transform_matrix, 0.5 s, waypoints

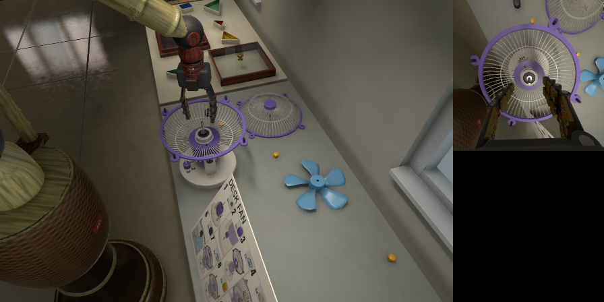R 513 303 1032, 0 1 -100, 100 -1 0, 69. Base. Camera 695 -426 1684, -9 66 -75, 99 9 -5
matrix: 0.009 1.000 0.001 0.513 1.000 -0.009 0.006 0.303 0.006 0.001 -1.000 1.032; gripper: 0.069
base: 0.000 0.000 0.000

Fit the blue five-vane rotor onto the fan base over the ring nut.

matrix: 0.009 1.000 0.000 0.515 1.000 -0.009 -0.004 0.304 -0.004 0.000 -1.000 1.043; gripper: 0.072
